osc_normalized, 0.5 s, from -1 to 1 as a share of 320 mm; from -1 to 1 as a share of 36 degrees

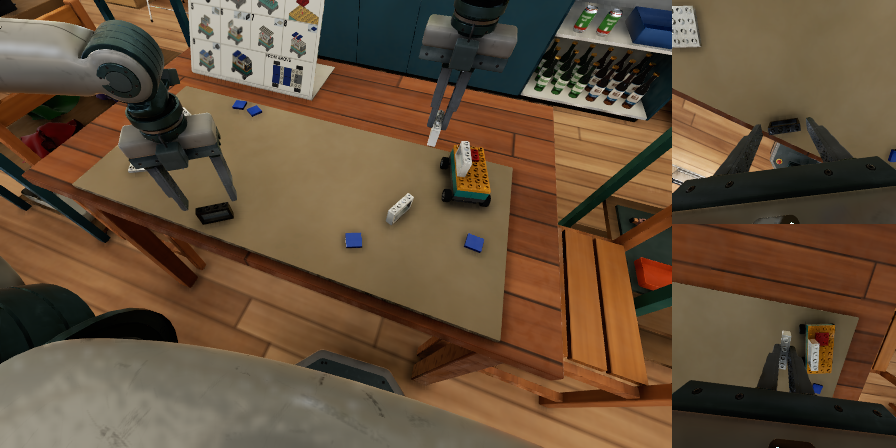R 636 -44 153, 1 0 -100, -6 -100 0, 14. L 391 355 72, 0 0 -100, 50 -86 0, 81. Base. Camera 122 21 514, 52 15 -84, 27 -96 0

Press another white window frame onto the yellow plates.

[-0.037, -0.274, -0.038, 0.007, 0.007, 0.203, 1.00, 0.000, 0.000, 0.000, 0.000, 0.000, 0.000, -0.27, 0.000, 0.000, 0.000]
